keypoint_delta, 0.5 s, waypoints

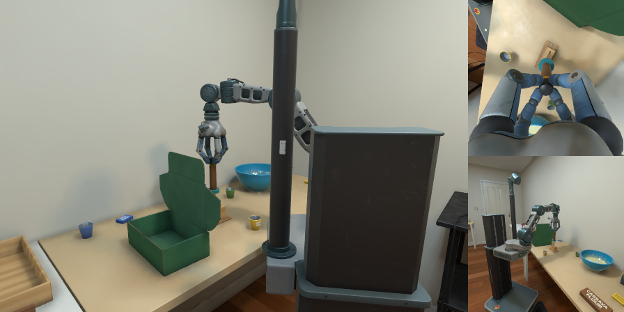R -86 235 1093, 1 100 0, -45 0 89, 20, tips 0 -20 156, 20 0 156, 0 20 157, -19 0 157. Base. Camera 504, 0 20 98, 100 0 0

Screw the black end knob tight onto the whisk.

R500498500466500517533500485t500511494i483500491m500482490r518500490 B500500500
